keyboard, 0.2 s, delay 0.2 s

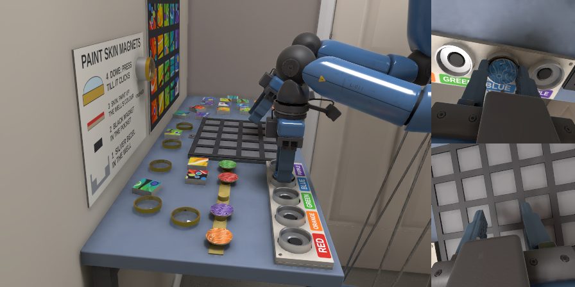R 121 287 962, -52 85 5, 9 0 100, 53. L 158 327 688, 0 100 0, 9 0 100, 42. Base. Camera 362, 1 36 93, 100 -4 0

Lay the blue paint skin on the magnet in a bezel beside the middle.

L> z15
